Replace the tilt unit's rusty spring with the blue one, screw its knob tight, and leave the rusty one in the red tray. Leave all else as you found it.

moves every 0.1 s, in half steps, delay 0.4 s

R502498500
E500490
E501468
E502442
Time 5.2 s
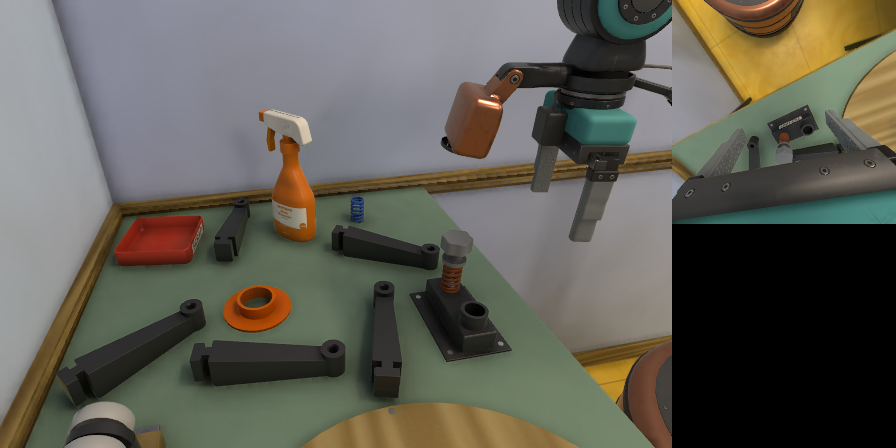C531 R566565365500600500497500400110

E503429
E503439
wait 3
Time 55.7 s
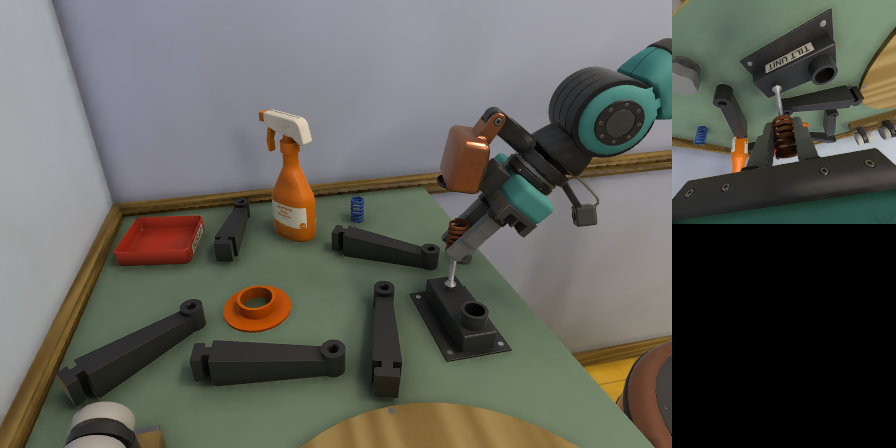C531 R537578372439579502497500400025

R369498521502518504500
R369498520502516504500
R370498521501518504500
R370498521501516504500
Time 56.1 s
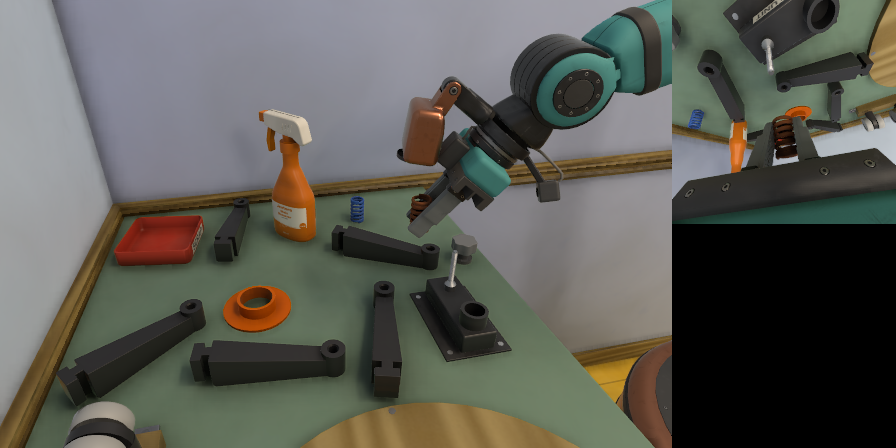C531 R519574375440579507489500401025

R370498524501518504500
R371502527500516502500
R372504532500516502500
R375508536501516504500
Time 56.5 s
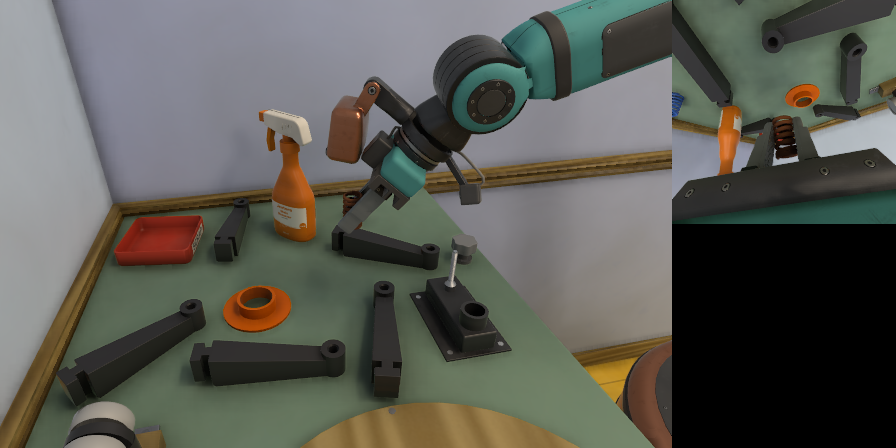C531 R498574379439579513479500402025

R377508541501518504500
R380512545501518504500
R381514548501518504500
R383518553501516504500
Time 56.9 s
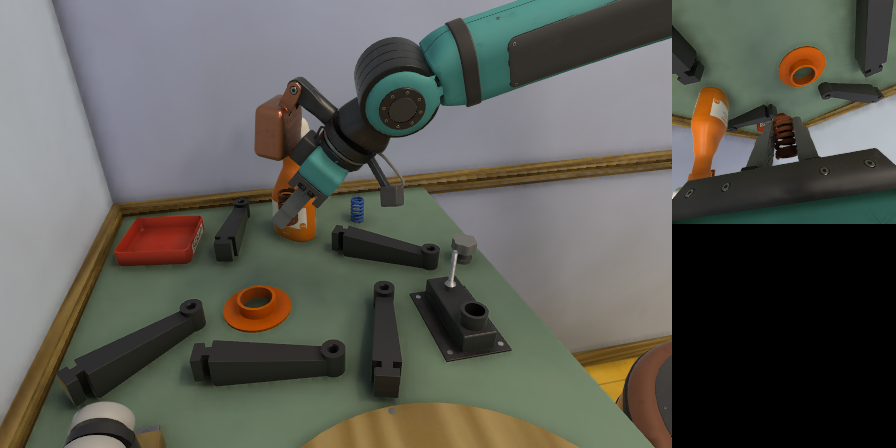C531 R473576384441578519469500405025

R383518557502516504500
R384520560501516502500
R387520560501516502500
R401518553502514504500
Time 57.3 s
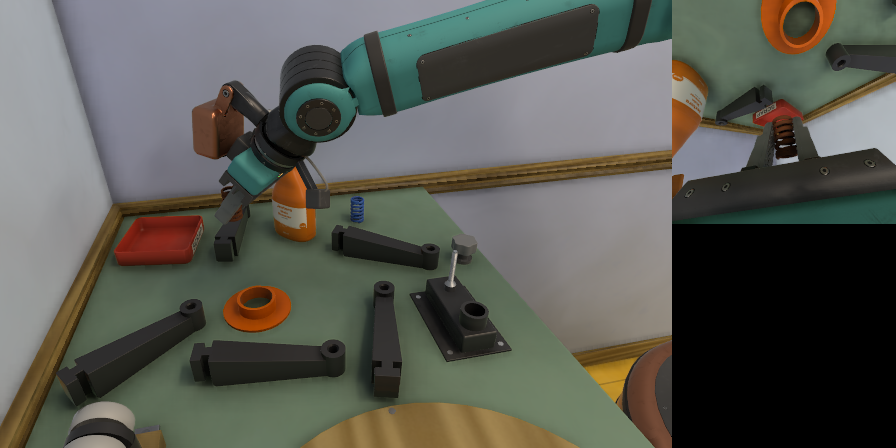C531 R453578392442577526460500409025

R423514543502512504500
R455506525
R479500512
hold
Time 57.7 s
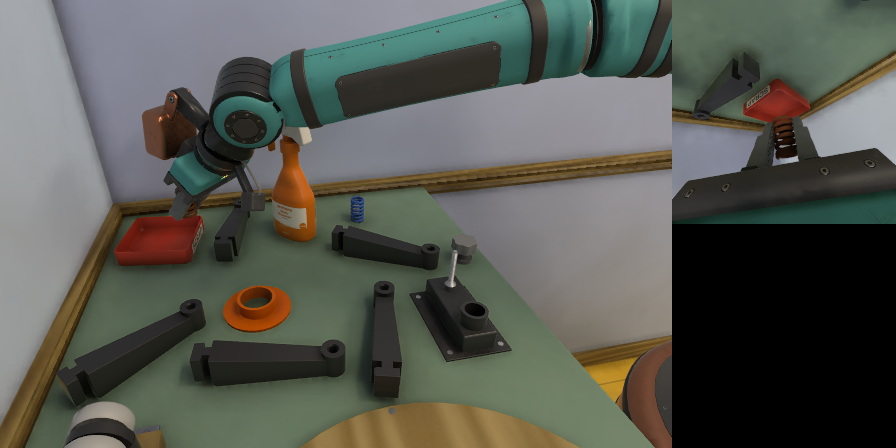C531 R436582400444577530452500412025

hold
hold
R492510510499500498500
R480526521498500497500
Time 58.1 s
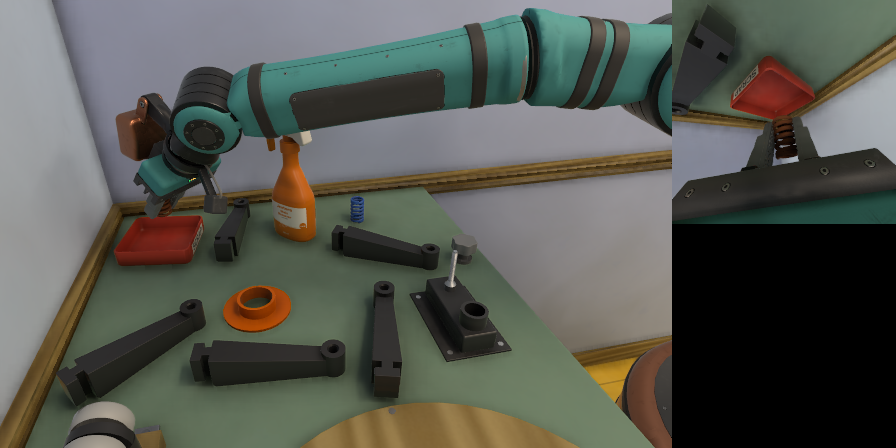C531 R428583405444576533449500414025

R465548535496500493500
R459566541495500491500
R468576536
R480582521
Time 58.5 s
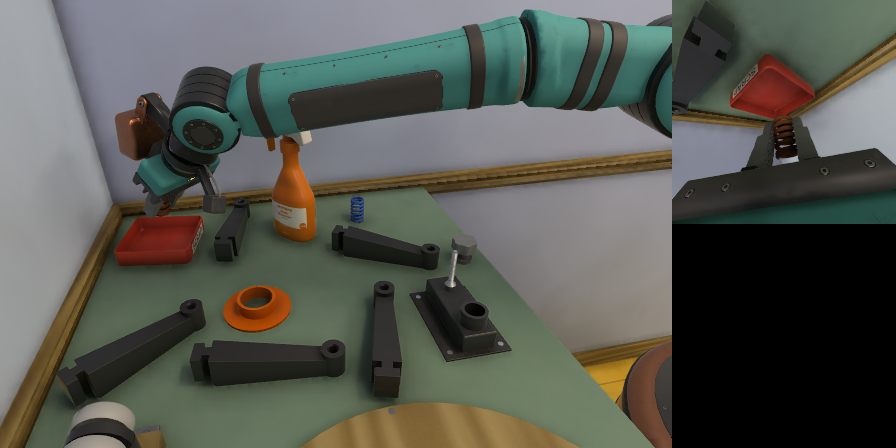C531 R426586407445577533449500414025

R493570509
R499550503
R501532502
R502516499
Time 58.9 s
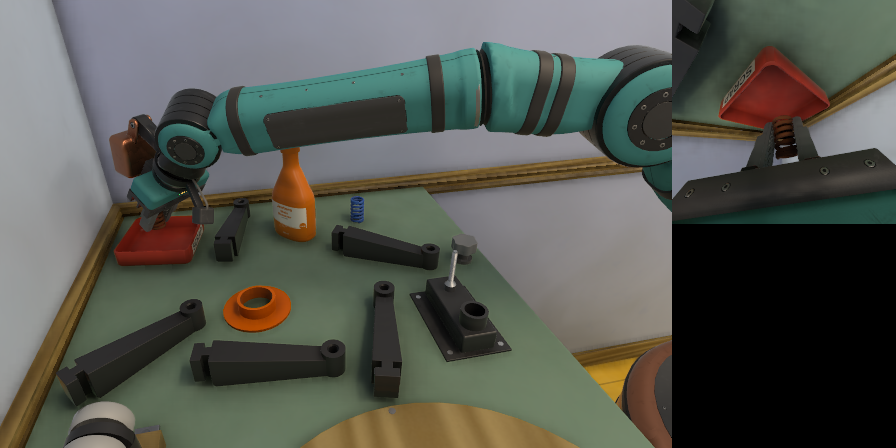C531 R421597412448580531449500414025

R502508499
hold
hold
R502498499500500500500
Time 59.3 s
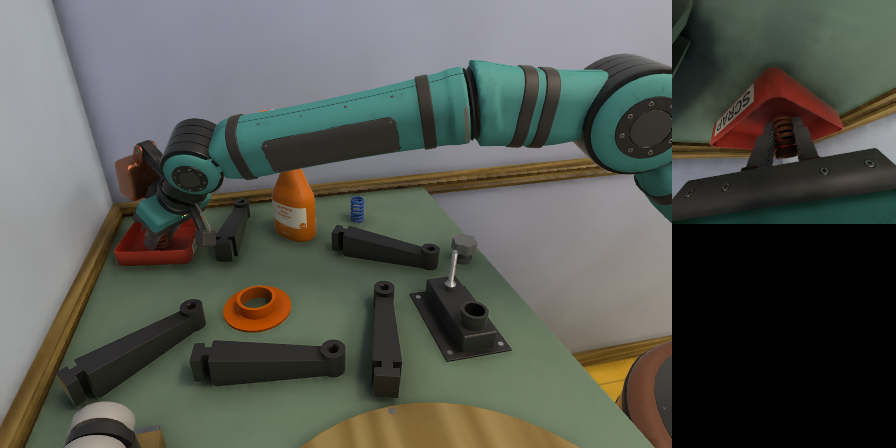C531 R420605413448579531449500414025

hold
hold
hold
R502496499
hold
hold
hold
R502496499500500500519
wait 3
R503492498
R507474496
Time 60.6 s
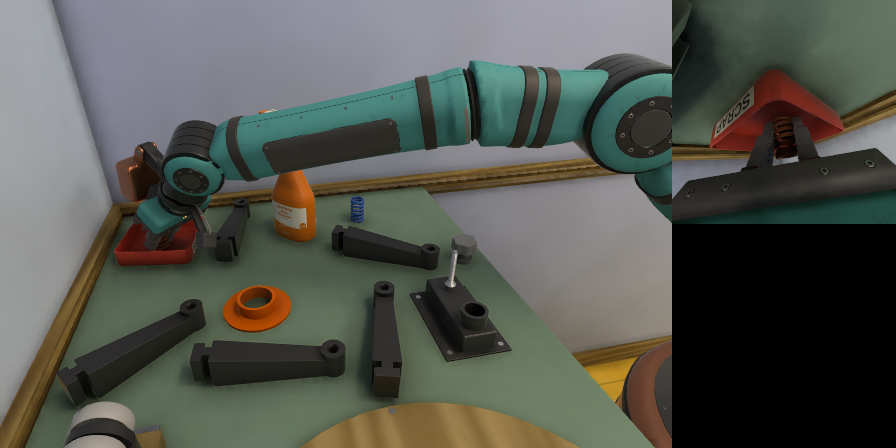C531 R420605412448579531449500414043

R515452491500500500508
R531424477
R550410463
R568408446
R585416435
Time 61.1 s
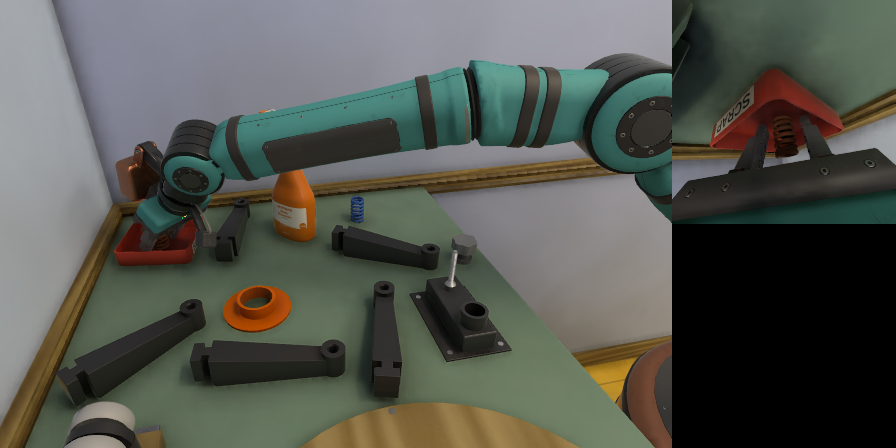C531 R421603412448579531449500414046

R597432433
R608448438500498500500
R617464446
R626478453500496500500
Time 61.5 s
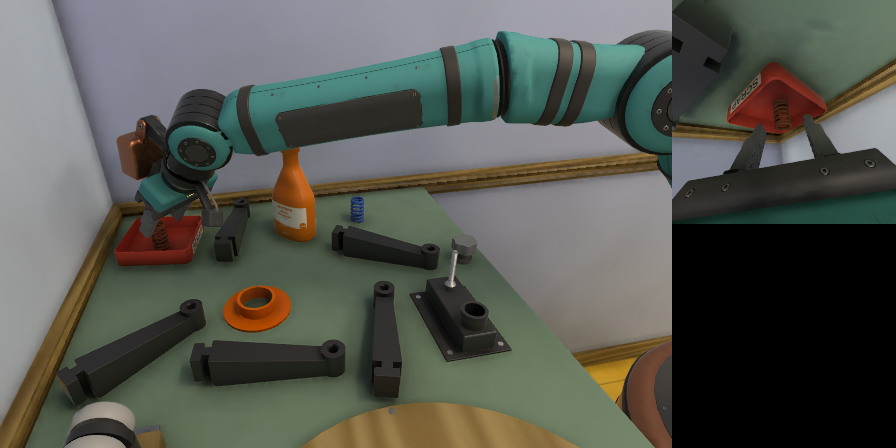C531 R429590406447579531449500414052

R631488458500496500500
R633492462500494500500
R634494465499494498500
R633494471499494498500
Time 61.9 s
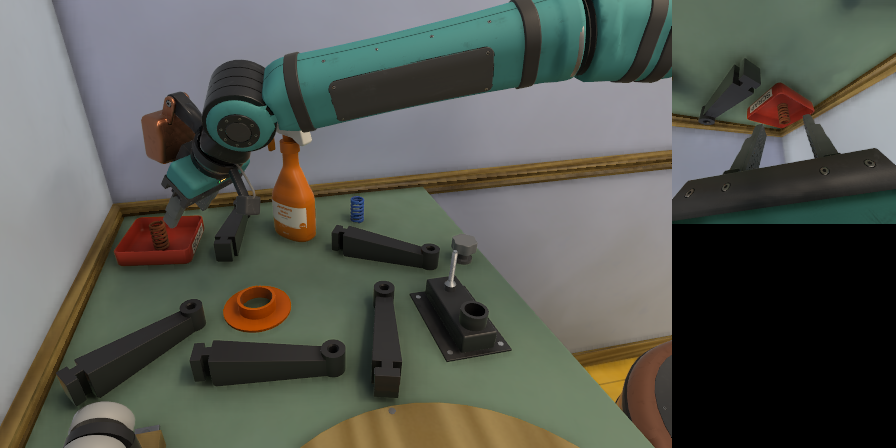C531 R449581395447579531450500414052

R631496485499494498500
R630498501500494500500
R627502522
R623504538500496500500
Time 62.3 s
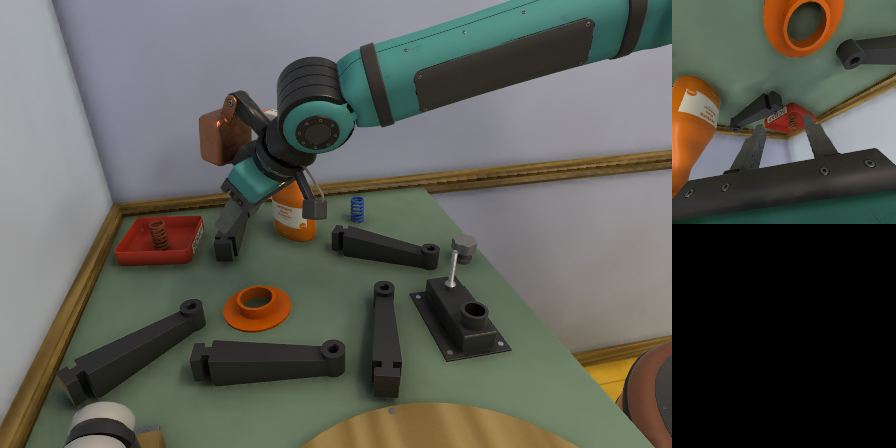C531 R471580389446579529453500412052

R617506555500496500500
R606508570500494500500
R592510584500494500500
R574514595499494498500
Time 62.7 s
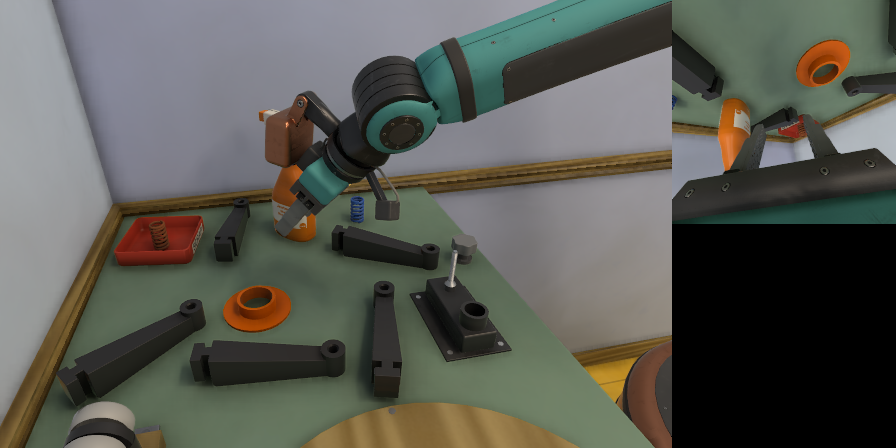C531 R489580390444578528455500411052

R552516606500494500500
R533516617
R515516627500496500500
R506518628500496500500
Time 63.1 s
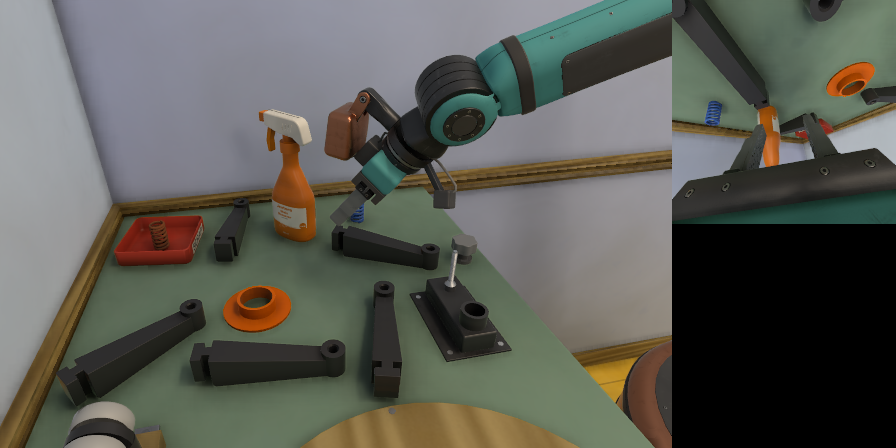C531 R506582402443578526458500409052

R499516614502496499500
R499512590503496501500
R498504553
hold
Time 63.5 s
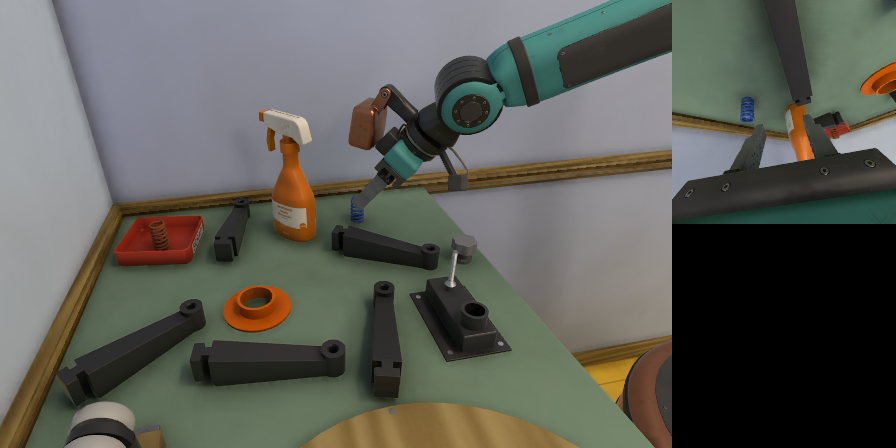C531 R511586424443578523461499408052

R502496506
hold
hold
R502500499
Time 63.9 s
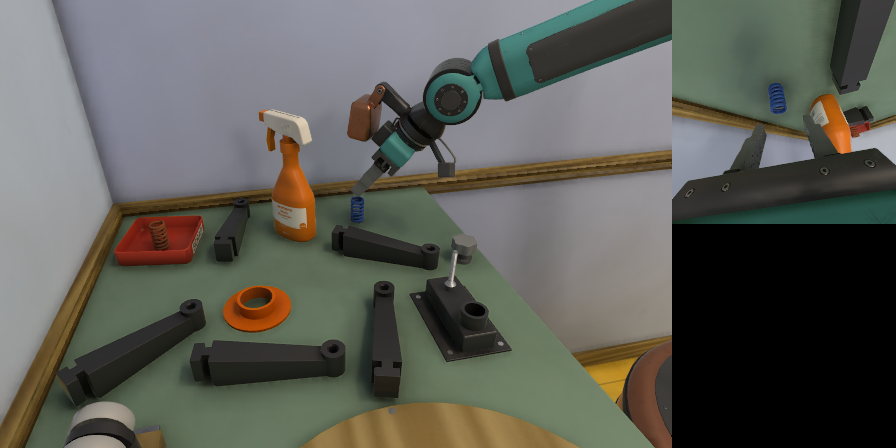C531 R511588436442578523463500407052

R497512499
R491528499
R487546499
R486560501
R488562503
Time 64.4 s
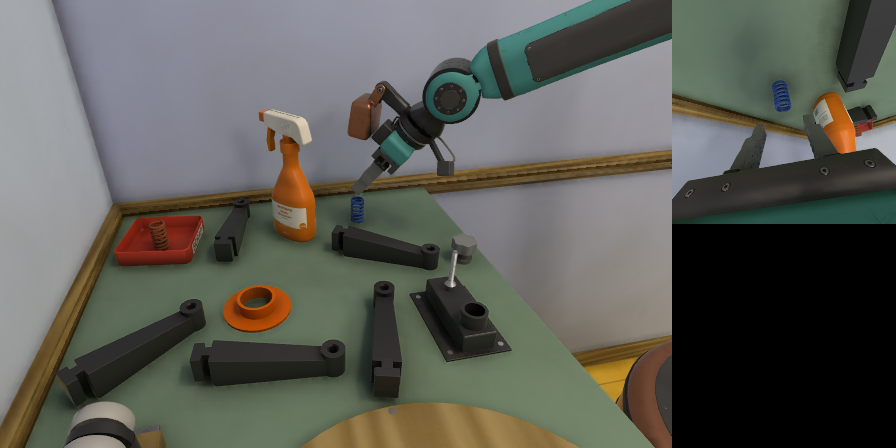C531 R511588436442578523463500407052

R489558504500500500500
R494542502
R496526501
hold
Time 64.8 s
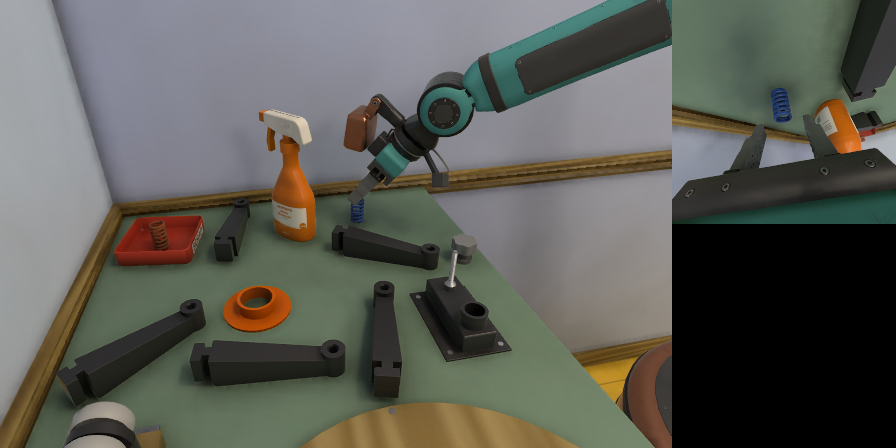C531 R509596436442578523463500407052

hold
hold
R501496497500500500460
R501496497500500500460
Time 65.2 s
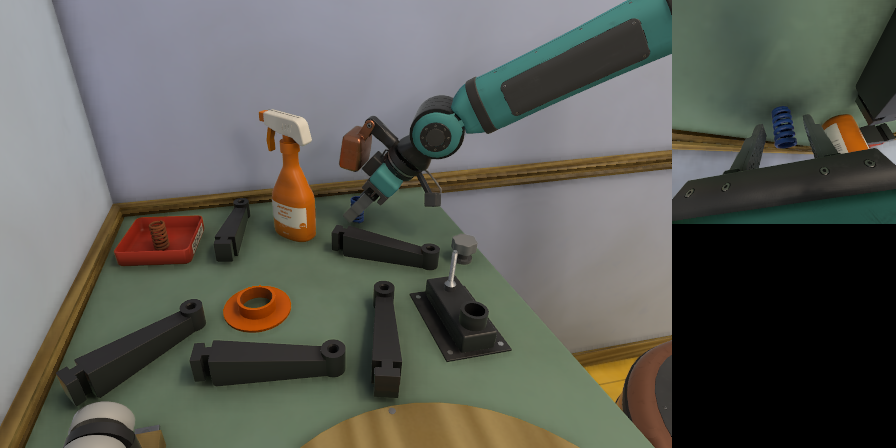C531 R507603437442578523463500407052

R501496497500500500460
R502498499500500500474
hold
hold
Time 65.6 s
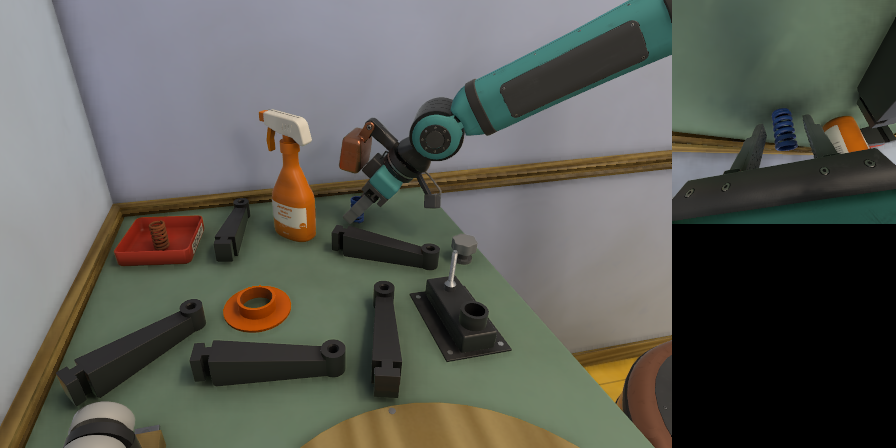C531 R507603437442578523463500407026

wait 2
R502474499
R503448497
R506412489
R513394478500498500500
R523390454500492500500
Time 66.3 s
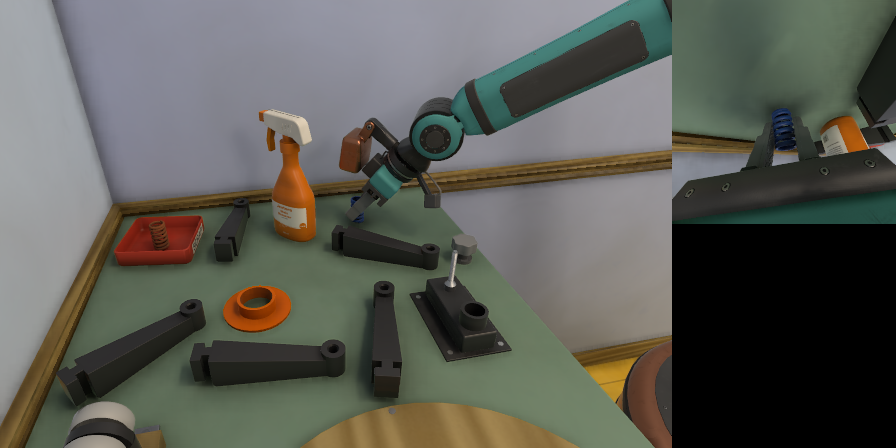C531 R507603437442578523463500407026

R532400434500486500500
R542416411500482500500
R548432397500482500500
R552454390500482500500
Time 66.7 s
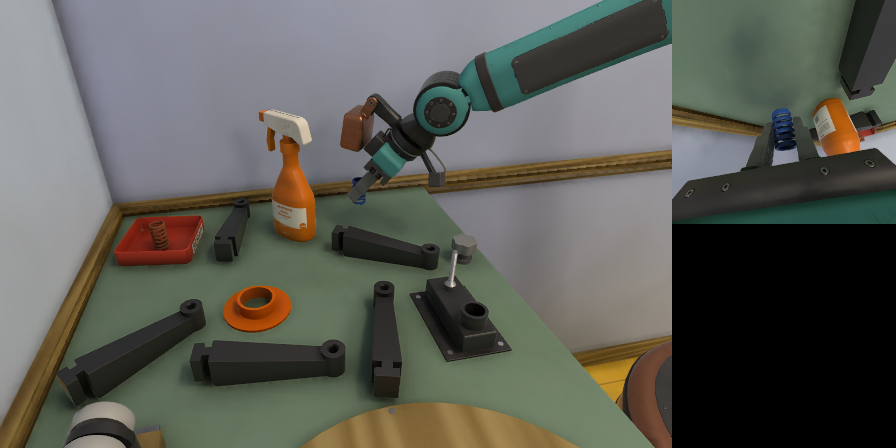C531 R509586433442578522465500406026

R555472385500482500500
R556486381500482500500
R558494378498482500500
R560498376498482500500
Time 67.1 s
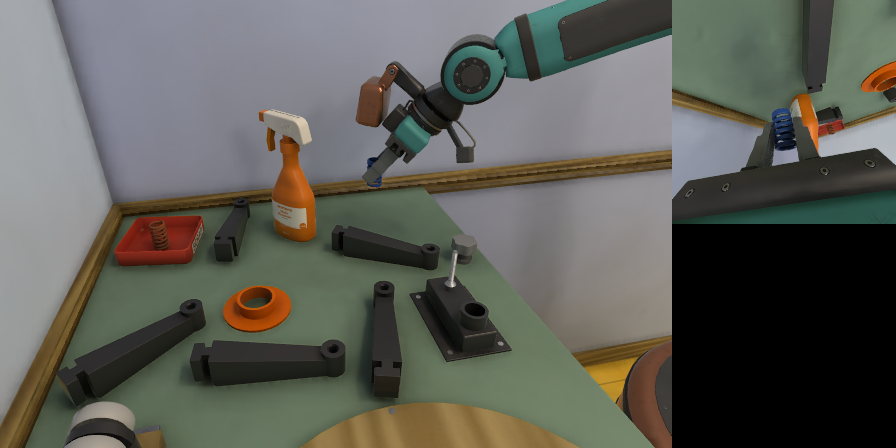C531 R516576418440578517473500404026

R561500378498482500500
R560500376500480500500
R559500380500482500500
R552502393498484500500
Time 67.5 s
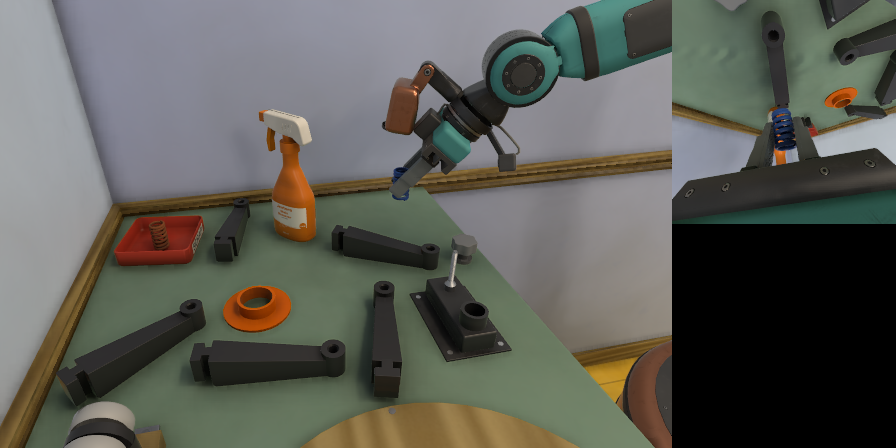C531 R526575396438578510484500401026

R542500416498488500500
R526500448
hold
R504498492500498498500
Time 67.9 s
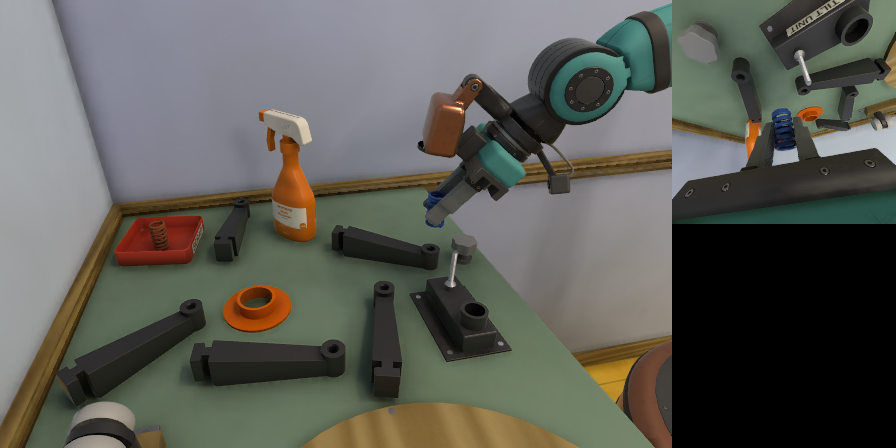C531 R534575379437578505493501400026

hold
hold
R502498500
R504504500
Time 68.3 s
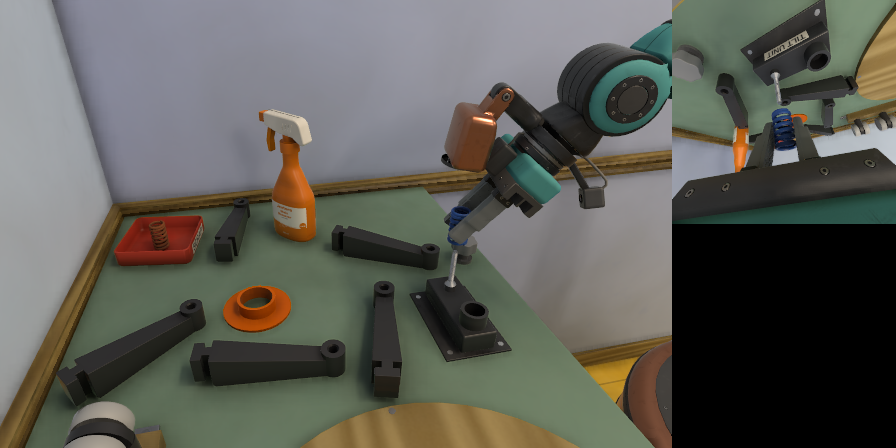C531 R538575372438578502496500400026

R504516502
R504534502
R502554502
R500568500
R502576500
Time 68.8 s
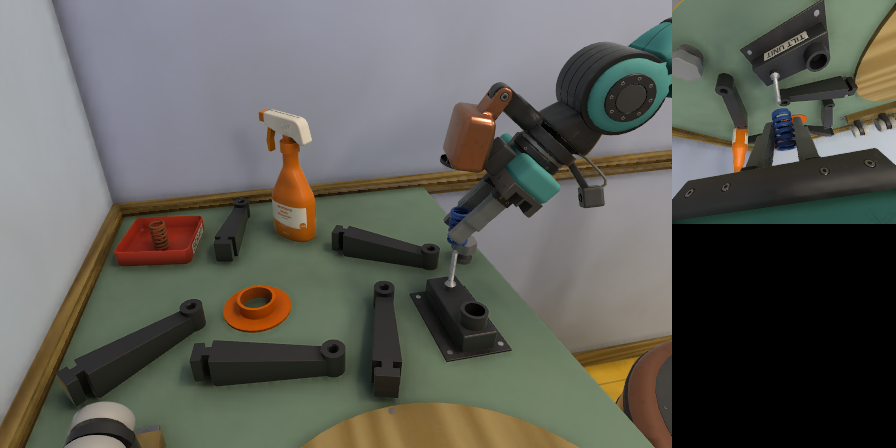C531 R538576372438578502497500400026

R502568500
R504554500
R502536500
R502524500
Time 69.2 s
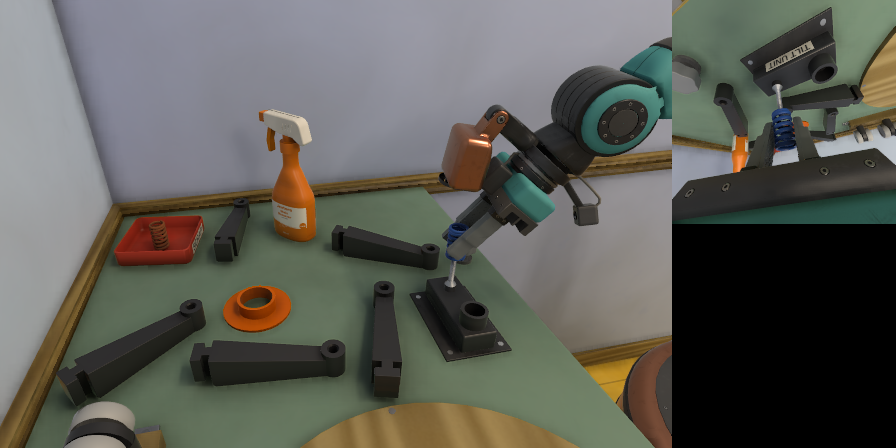C531 R537587373438578502497500400026

R502512500
hold
R502500500
hold
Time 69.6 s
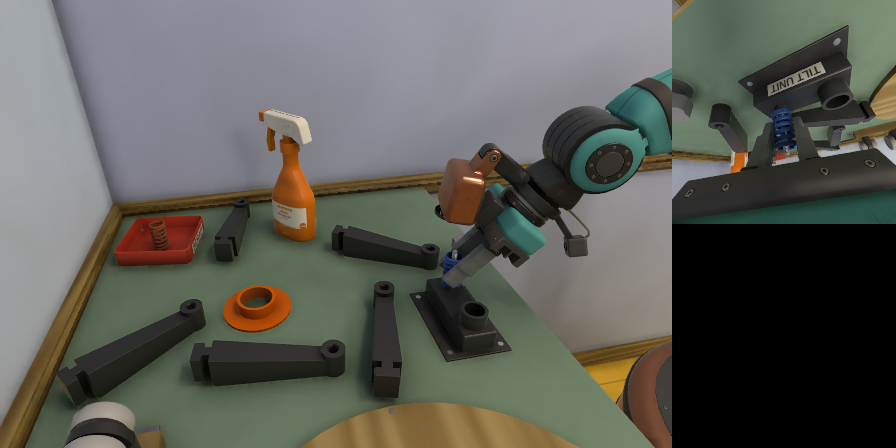C531 R538594373438578502497500400026

hold
R502498500
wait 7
R502498500500500500520
hold
hold
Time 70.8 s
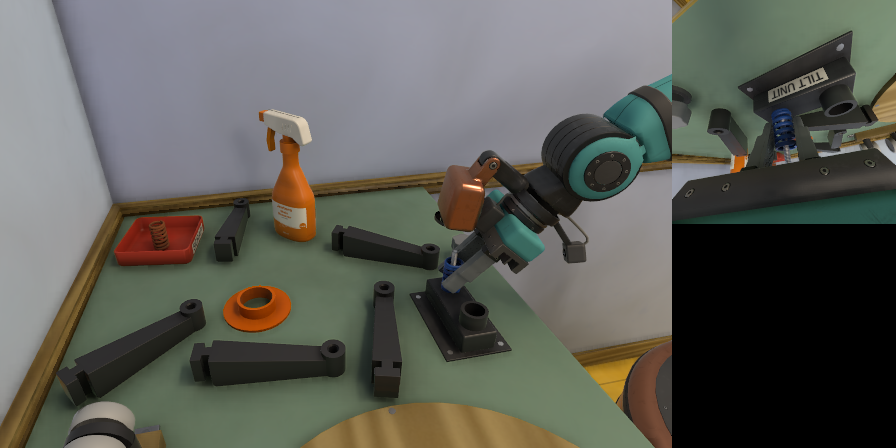C531 R538595373438578502497500400026

hold
R504492500500500500504
R512474500
R524454501
R536432511498502496500
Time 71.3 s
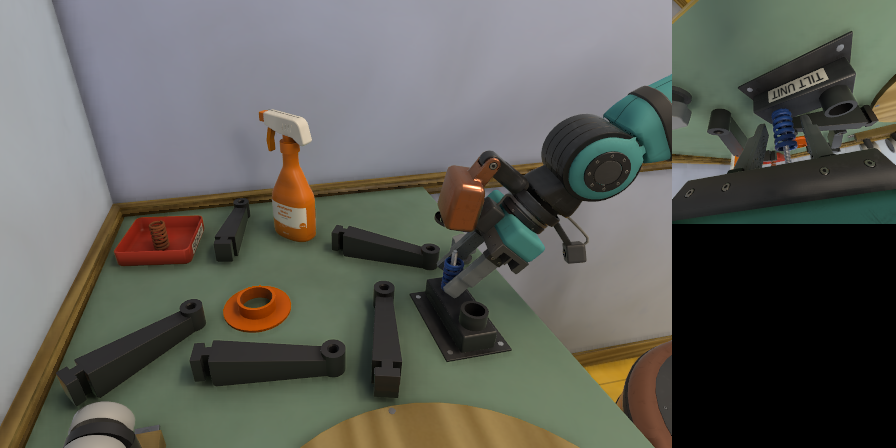C531 R538595373438578502497500400046

R543430527498504486508
R540446555495508470500
R535472579494512454500
R531494598493516442500
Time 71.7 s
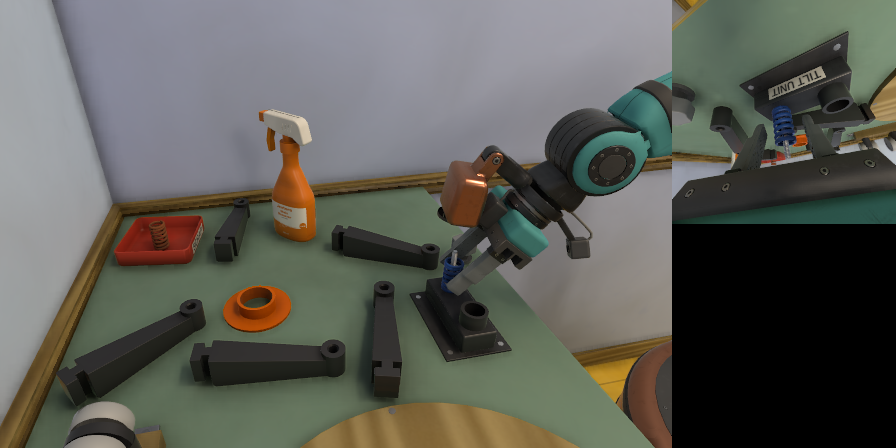C531 R540591373438578502496500400050

R529506602492518438500
R529524598492518438500
R529538587493518440500
R525548571494516446500
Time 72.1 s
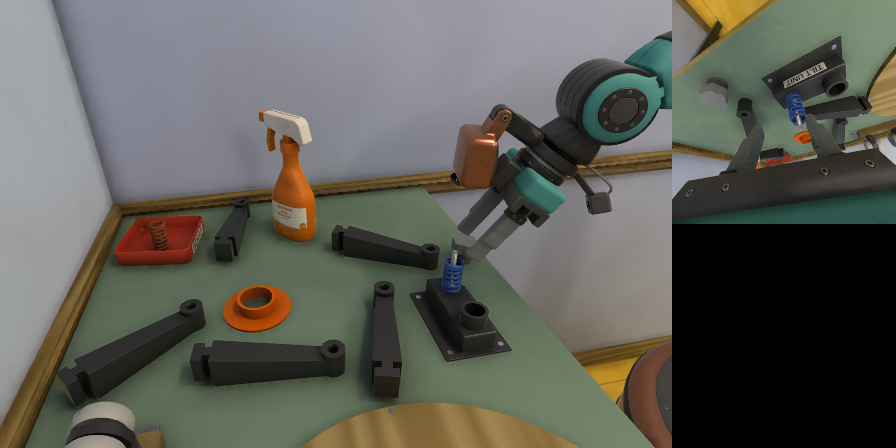C531 R546583381452588502492498400058

R519544551497512458500
R512528530499508474500
hold
R505502503
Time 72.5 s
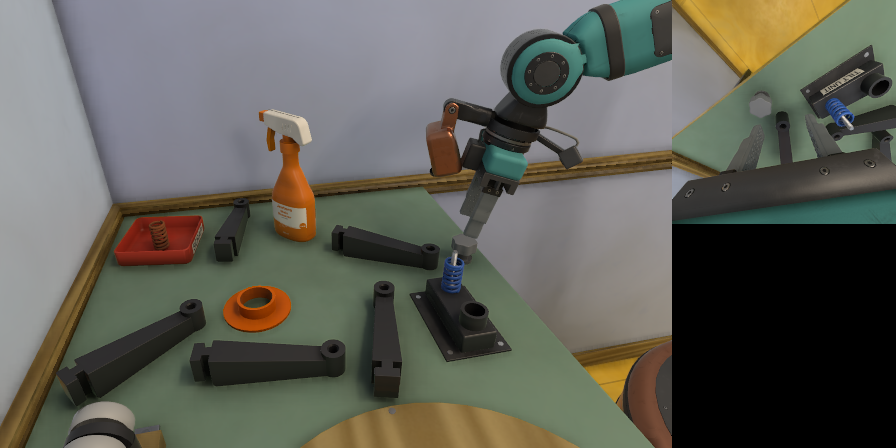C531 R551588398488599501480498402058

hold
hold
hold
hold
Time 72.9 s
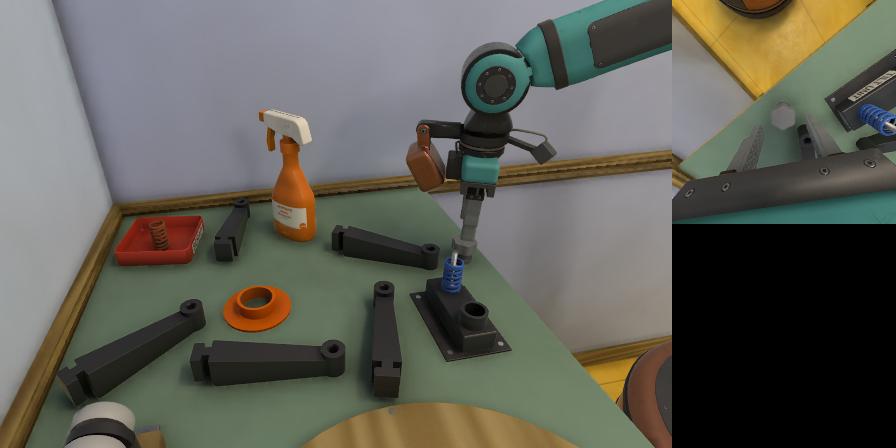C531 R552592402500600500477500403058

R500510500
R500524500
R500542500
R500550500
R502552500
R502548500
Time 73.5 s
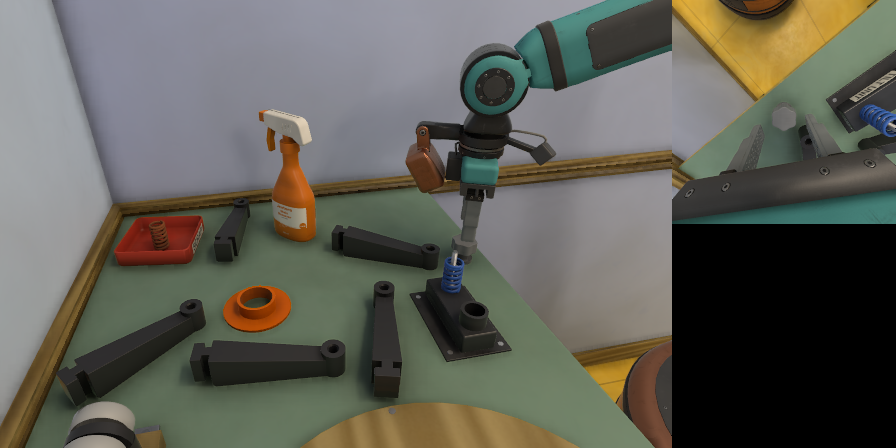C531 R552594402500600500477500403058

R501534498
R501520498
hold
R502502500
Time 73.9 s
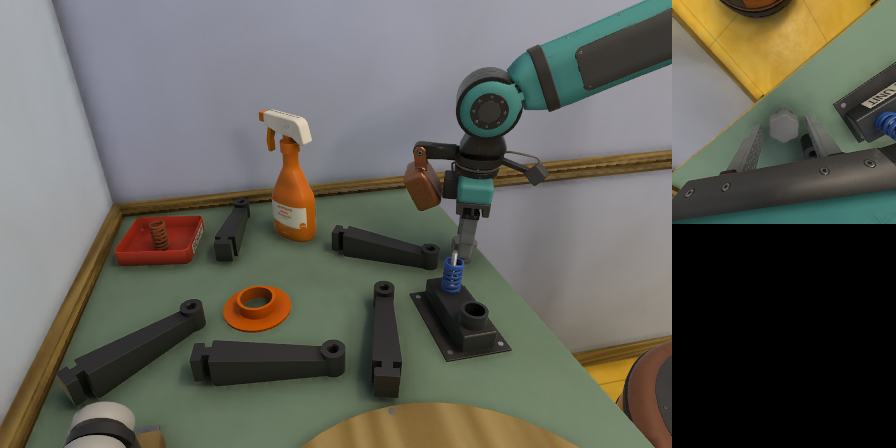C531 R552603402500600500477500403058

hold
R502498500500500500460
R502498500500500500460
R502496500500500500460
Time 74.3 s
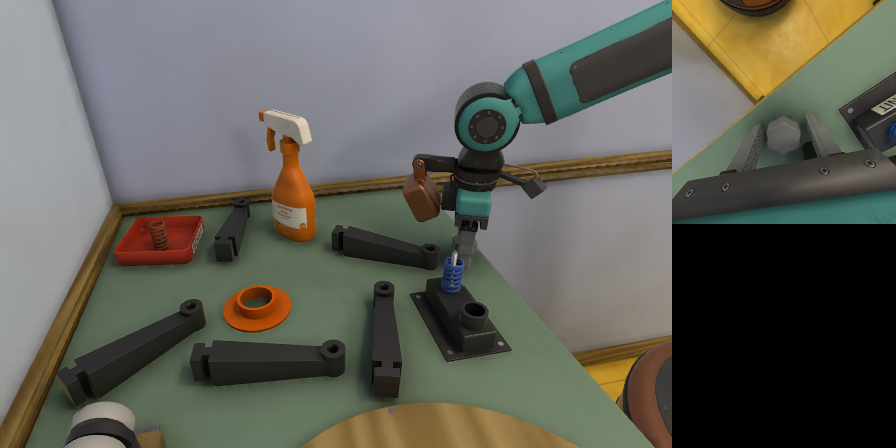C531 R552605402500600500477500403058

R502496500500500500490
R500496500500500500490
R502498500500500500490
hold
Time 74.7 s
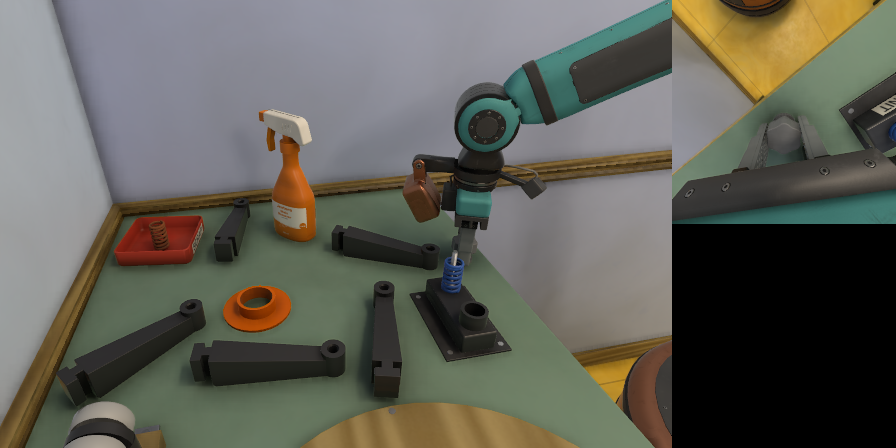C531 R552605402500600500477500403039

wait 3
R500476498500496500500
R500454498500486500500
R501430498500454500500
R502422500500418500500
R502420500500392500500
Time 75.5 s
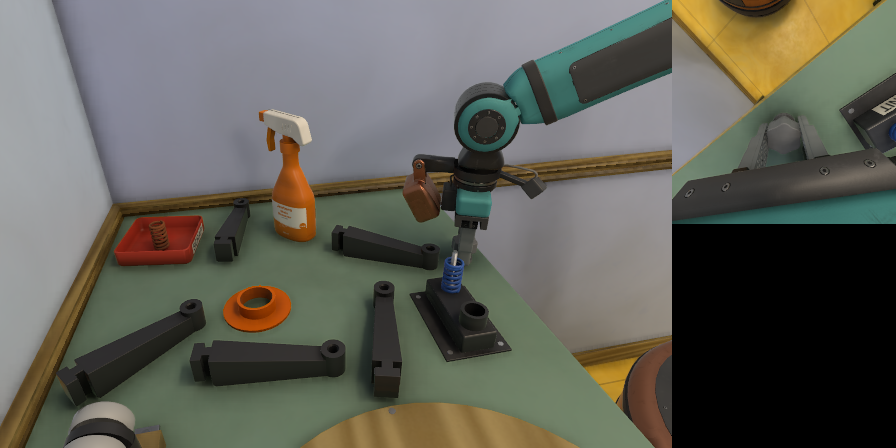C531 R552604402500600500478500403039

R500422500500380500500
R499424494500378500500
R498430487500378500500
R493440476500378500500
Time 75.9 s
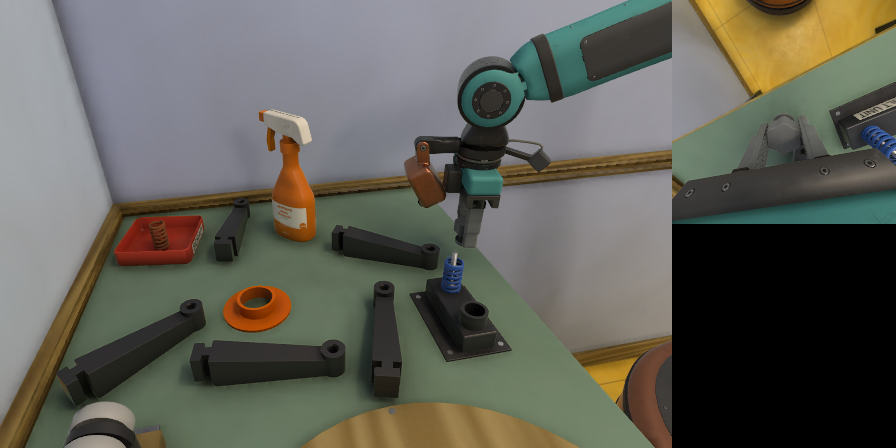C531 R552592402500600500522500402039

R487452465500378500500
R481462452499376499500
R478472443499376498500
R475482437500376500500
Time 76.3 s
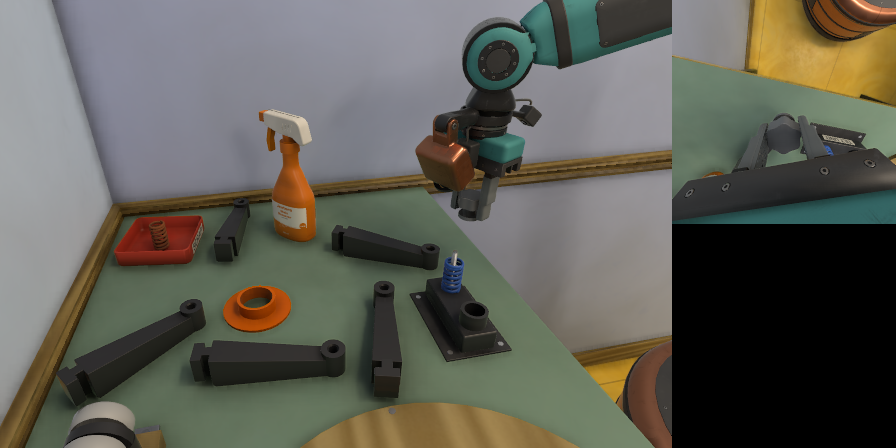C531 R552582401500600500574500433039

R474488434500378500500
R474492435500378500500
R475496436500378500500
R475498437500378500500
